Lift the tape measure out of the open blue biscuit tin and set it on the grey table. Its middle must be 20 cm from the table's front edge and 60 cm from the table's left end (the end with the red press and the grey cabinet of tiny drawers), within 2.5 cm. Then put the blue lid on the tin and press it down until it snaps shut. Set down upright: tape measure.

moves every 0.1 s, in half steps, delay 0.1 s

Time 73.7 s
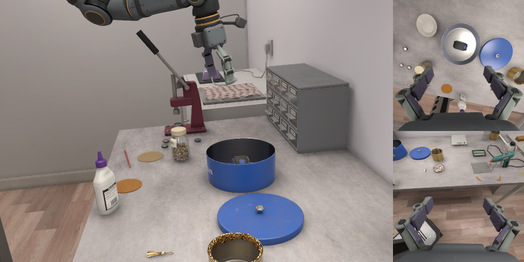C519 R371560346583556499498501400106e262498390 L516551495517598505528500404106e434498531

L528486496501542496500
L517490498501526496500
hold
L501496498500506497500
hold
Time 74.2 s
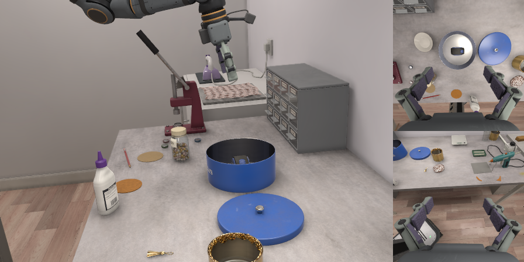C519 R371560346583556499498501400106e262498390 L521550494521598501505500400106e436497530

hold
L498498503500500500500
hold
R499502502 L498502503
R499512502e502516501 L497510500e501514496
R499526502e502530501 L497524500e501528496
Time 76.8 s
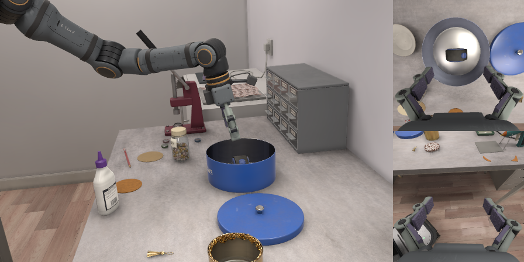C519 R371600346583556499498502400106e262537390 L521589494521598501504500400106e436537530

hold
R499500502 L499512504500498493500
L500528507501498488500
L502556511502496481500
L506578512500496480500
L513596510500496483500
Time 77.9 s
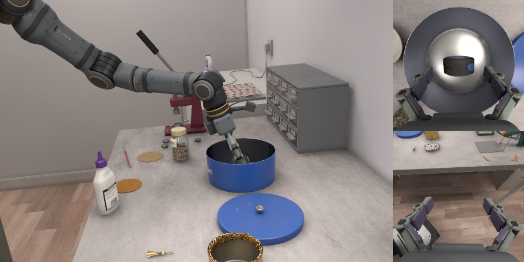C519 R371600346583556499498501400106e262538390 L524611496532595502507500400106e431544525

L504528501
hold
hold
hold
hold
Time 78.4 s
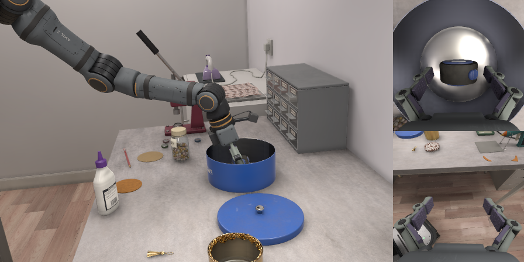C519 R371600347583556499498501400106e262538390 L526617496532595502507500400106e432545521

hold
hold
hold
L496496502
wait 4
L500498500500500500460
L500498500500500500460
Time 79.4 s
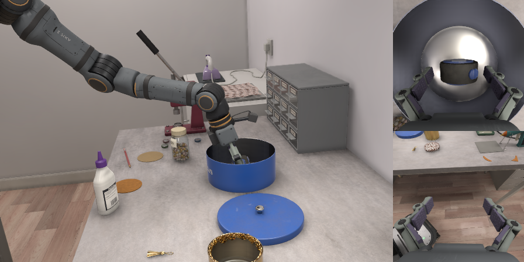C519 R371600347583556499498501400106e262538390 L525617496532595503507500400106e432545521

L498498499500500500460
L497498500500500500460
L497498500500500500460
L499498502500500500460
L499498502500500500490
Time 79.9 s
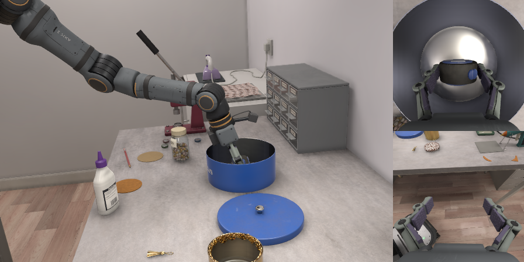C519 R371600347583556499498502400106e262538390 L525617496532595503507500400080e432545521

L499498502500500500490
L499490502500500500490
L497476500
L497450500
L497420500
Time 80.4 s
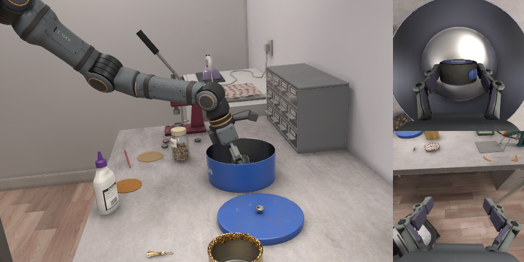C519 R371600347583556499498502400106e262538390 L525616496532595503507500400080e432545521

L494392501
L490372500
L466376495
L432398487500500500500
L396432479
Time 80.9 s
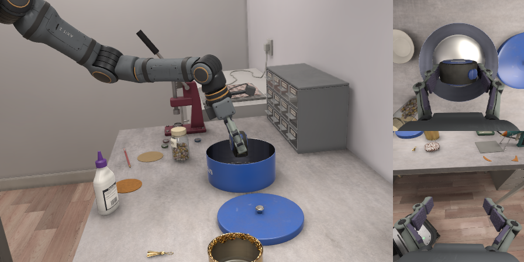C519 R371600347583556499498502400106e262538390 L523596496533594503507500400080e433540531

L369464471
L356486469
L351498465
L354512468
L358530469
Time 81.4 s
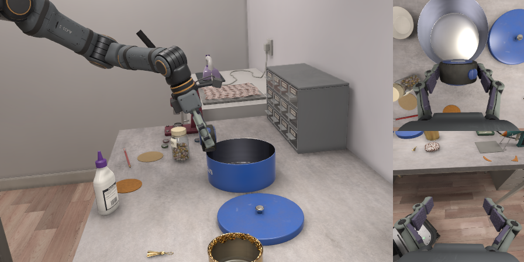C519 R371600347583556499498501400106e262538390 L500590490534594503507500400080e427533548

L366554472
L379574474
L396588479
L418596483
L443594490
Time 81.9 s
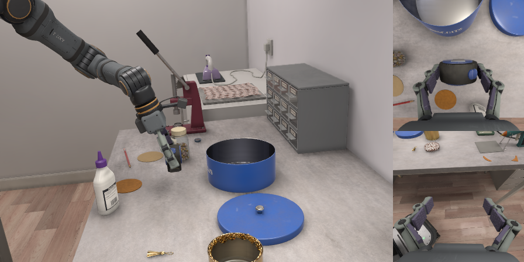C519 R371600347583556499498502400106e262538390 L477602484533594503507500400080e415540551

L465586494
L482570497
L493550500
L497530500
L499514502
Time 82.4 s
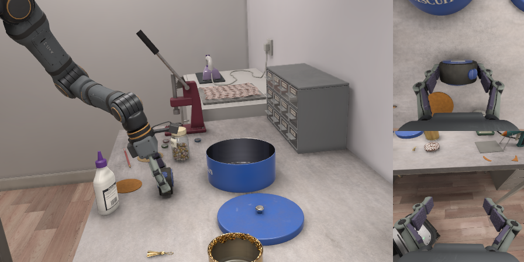C519 R371600346583556499498502400106e262538390 L471617483532595503507500400080e400552543

hold
hold
hold
hold
L499500502500500500526
hold
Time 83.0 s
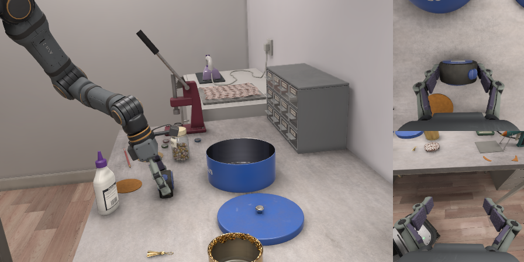C519 R371600346583556499498502400106e262538390 L471618483532595503507500400080e399553542

hold
hold
hold
hold
L499490502
L499476502
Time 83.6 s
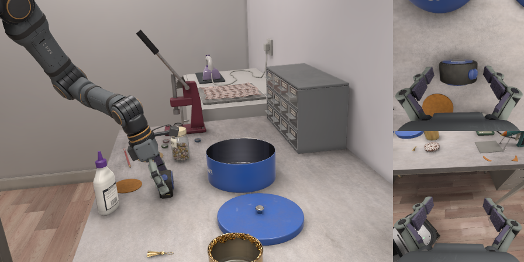C519 R371600346583556499498502400106e262538390 L471618483532595503507500400106e399553542

L500450500
L499424502
L505396496
L512372491500504497500
L536374469500510490500
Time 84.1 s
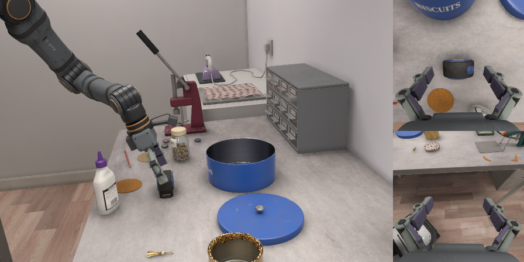C519 R371600346583556499498502400106e262538390 L471609483533594502507500400106e404548547

L569400442500518483500
L601438416499524474500
L621470399500528470500
L629488389498530466500
L631498386496532465500
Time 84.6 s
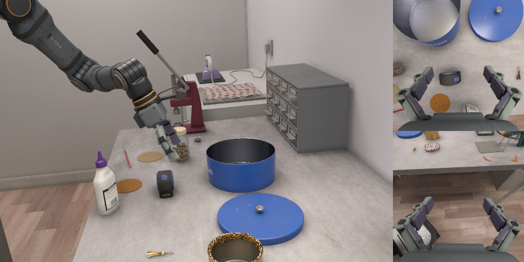C519 R371600347583556499498501400106e262538390 L484592473542591498497500400106e413550539

L631500386494532465500
L630502387494530468500
L621504396493524472500
L607506405496518479500
L586506422
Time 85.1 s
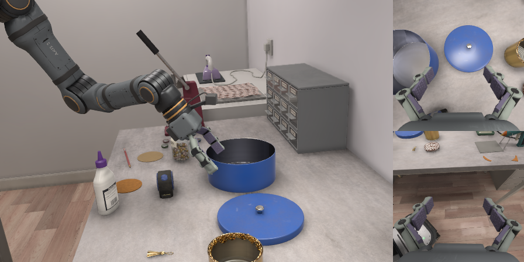C519 R371600346583556499498501400106e262538390 L510592452558580487477500403106e416558513

L563504442
L540502463
L522500481498502496500
hold
hold
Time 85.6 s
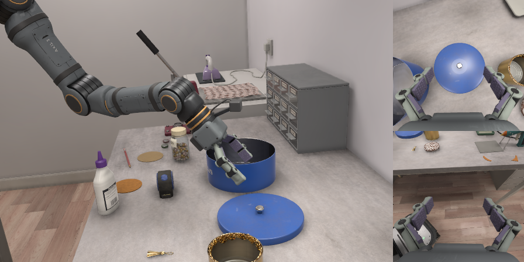C519 R371600346583556499498502400106e262538390 L523593441561577483473500404106e422555499

L500498500
hold
hold
hold
hold
L500498503
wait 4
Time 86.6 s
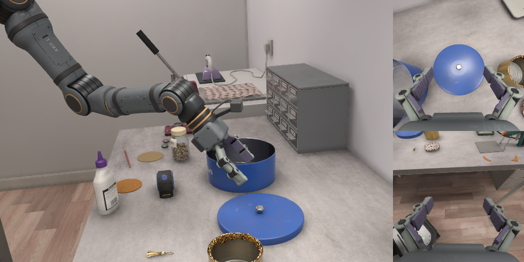C519 R371600346583556499498502400106e262538390 L523593441562576482473500404106e422555499

L504514501500500500460
L508532499500500500460
L517562498500500500460
L521584496500500500460
L521592496500500500460
L518586496500500500470
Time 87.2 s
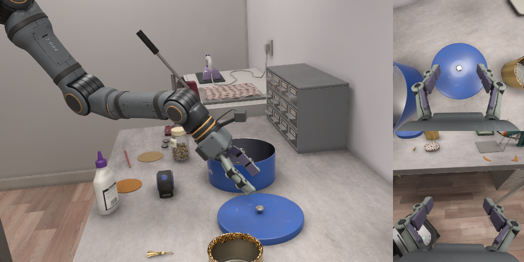C519 R371600346583556499498502400106e262538390 L525601440562577483473500404075e423554496

L511568498
L504548501
L499528502
hold
hold
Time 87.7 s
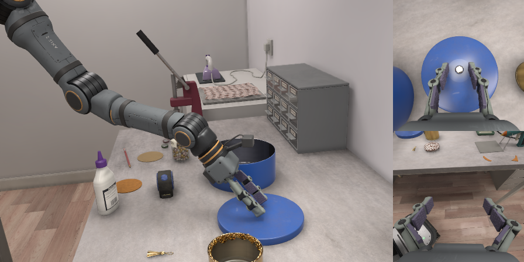C519 R371600346583556499498502400106e262538390 L528614440562577483473500404045e425552491

hold
hold
L499498502500500500460
L499498502500500500460
L499498502500500500460
L499498502500500500460
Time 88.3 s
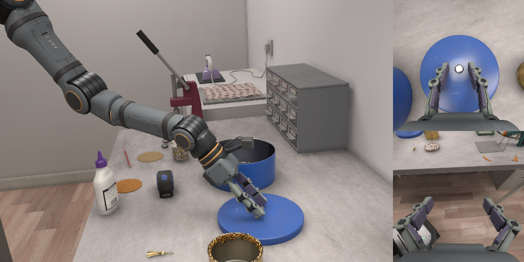C519 R371600346583556499498502400106e262538390 L528615439562577483473500404041e425552491

hold
hold
hold
hold
L499494502
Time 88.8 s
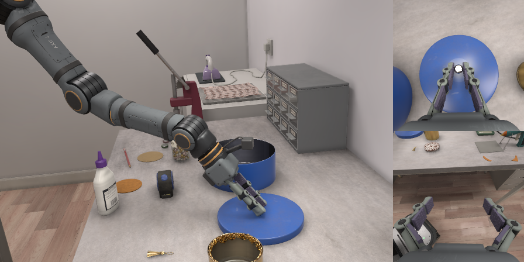C519 R371600346583556499498502400106e262538390 L528615439562577483473500404019e425552491

L499482502
L499462502
L499432502
L499404504
L500382517498498499500
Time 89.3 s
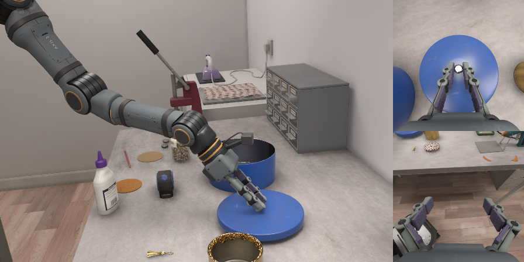C519 R371600346583556499498502400106e262538390 L528611439562577483473500404019e425552492

L498372536498496499500
L496386569500492500500
L494410601500488500500
L494446628500484500500
L493472645500480500500
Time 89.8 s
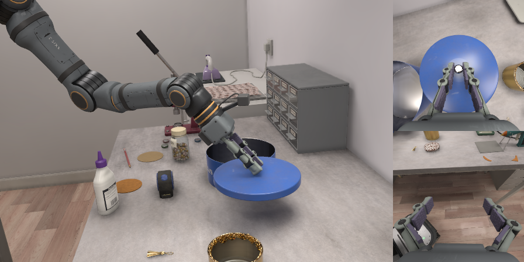C519 R371600346583556499498502400106e262538390 L527590447563576485476500403019e425553503

L491488651500480500500
L493496652500480500500
L493500650500480500500
L493504642500482500500
L492508627502486501500
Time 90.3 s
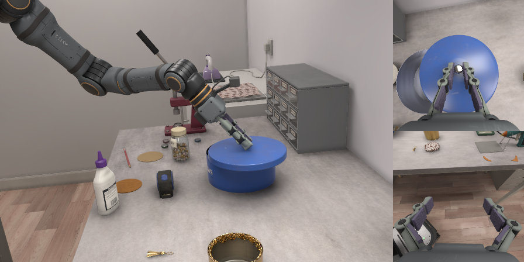C519 R371600347583556499498502400106e262538390 L526587472564576491487500401019e425547530

L492512607
L494516581
L494514561500498500500
L495510536500498500500
hold
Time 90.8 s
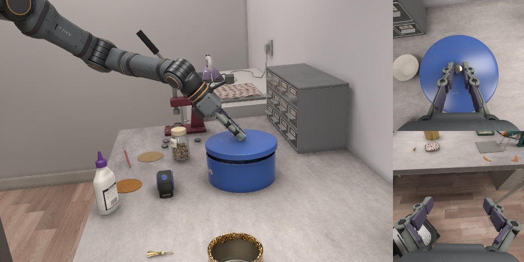C519 R371600347583556499498501400106e262538390 L525590495564577496494500400019e426534548

L497500508
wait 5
L497496500
L496496499
hold
hold
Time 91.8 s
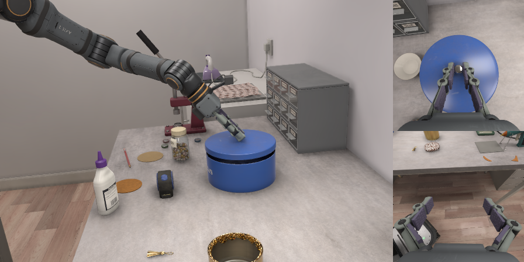C519 R371600347583556499498501400106e262538390 L524591497564577497495500400019e425533549

hold
L500508500
L500518497
L500528497
L497530498
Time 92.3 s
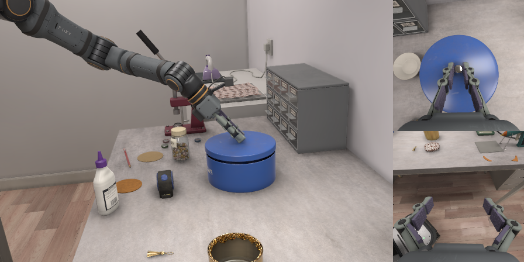C519 R371600347583556499498501400106e262538390 L524592497564577497495500400019e425534549

L497530500
L497530500
L497528500
L497526500
hold
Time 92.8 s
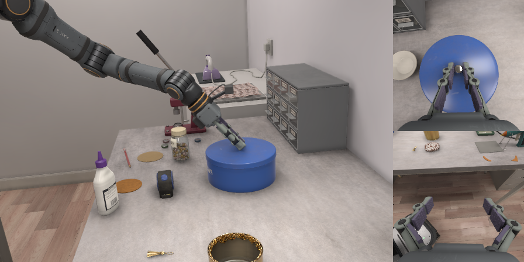C519 R371600347583556499498501400106e262538390 L524597496565576497495500400019e423539545

hold
hold
L498524503
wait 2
L498520503499500504540
L499516502499500504540
